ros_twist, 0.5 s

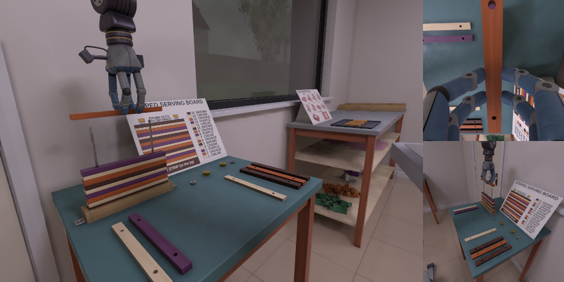R 837 -36 1100, -1 0 -100, 95 -31 -1, 16, tips 19 -15 145, 18 16 146, -18 16 145, -18 -16 145. Base. Camera 385 331 1132, 48 -85 -23, -87 -49 -4

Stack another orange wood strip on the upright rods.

twist: {linear: {x: 0.007, y: -0.002, z: -0.025}, angular: {x: 0.01, y: -0.01, z: 0.04}}
gripper: {position: 0.001}
thumb: {thumb_x: 0.000, thumb_y: 0.000, thumb_z: 0.000}
index: {index_x: 0.000, index_y: 0.000, index_z: 0.000}
middle: {middle_x: 0.000, middle_y: 0.000, middle_z: 0.000}
ring: {ring_x: 0.000, ring_y: 0.000, ring_z: 0.000}
cmd_vel: {linear: {x: 0.000, y: 0.000}, angular: {z: 0.000}}
